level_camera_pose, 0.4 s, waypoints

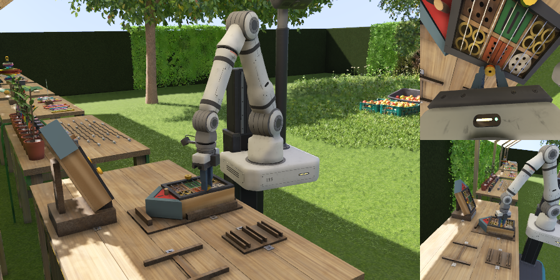R -23 486 1270, -1 100 1, 48 0 88, 23. Base. Camera 594, -1 25 97, 100 2 0
R494621568499600501548500588023 B500500500

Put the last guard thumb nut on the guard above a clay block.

R495621568499600500599501516000
